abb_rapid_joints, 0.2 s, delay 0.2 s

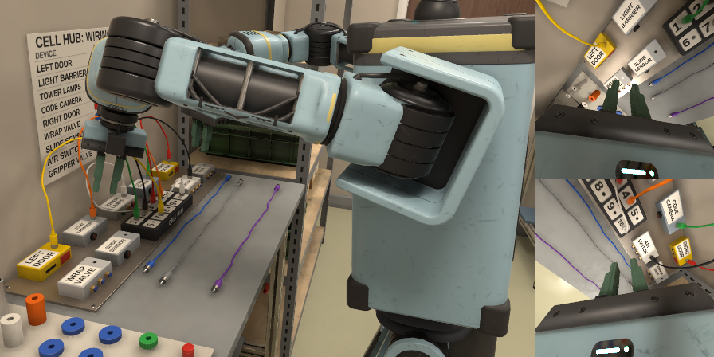R joints 105 27 -106 83 90 -77 -25, 543 -162 177, 15 -6 -99, 98 -15 15, 20. L joints 109 23 -113 79 92 -78 9, 552 178 176, 14 19 -97, -70 -68 -23, 20. Torso joints 518. Base. Camera -64 846 546, 35 -86 -36, -91 -40 6
T_ROB_R: MoveAbsJ [105.3,26.9,-105.7,82.7,89.7,-77.4,-25.0], vmax, fine, tool0;
T_ROB_R: g_MoveTo 20.3;
T_ROB_L: MoveAbsJ [109.2,22.6,-113.5,78.8,91.7,-78.4,9.4], vmax, fine, tool0;
T_ROB_L: g_MoveTo 20.3;
Set_torso [518.4];
Set_base [0.0,0.0,0.0];

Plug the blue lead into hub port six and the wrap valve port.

T_ROB_R: MoveAbsJ [105.0,23.6,-115.2,78.2,81.8,-84.7,-34.2], vmax, fine, tool0;
T_ROB_L: MoveAbsJ [104.8,7.9,-117.6,67.5,95.3,-92.3,-2.7], vmax, fine, tool0;
Set_base [-0.1,0.0,0.0];
